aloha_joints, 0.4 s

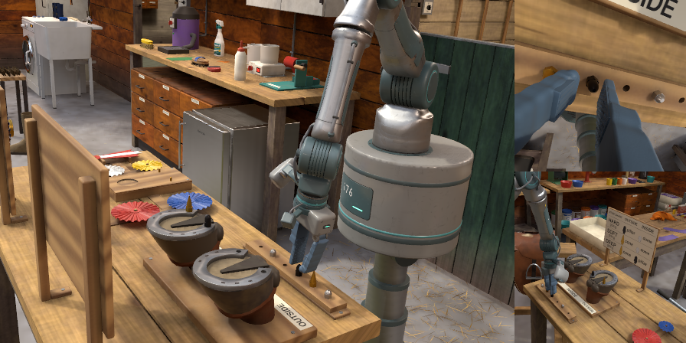R joints -33 47 112 -20 27 -138, 453 232 37, 2 -17 -99, 16 -97 17, 24. Torso joints 341. Base. Camera 1004 1180 622, -40 -85 -34, -91 40 5
[-0.580, 0.813, 1.953, -0.343, 0.473, -2.410, 0.27, 0.341, 0.000, 0.000, 0.000]

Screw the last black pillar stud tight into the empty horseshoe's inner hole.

[-0.578, 0.858, 1.943, -0.370, 0.439, -2.383, 0.27, 0.341, 0.000, 0.000, 0.000]
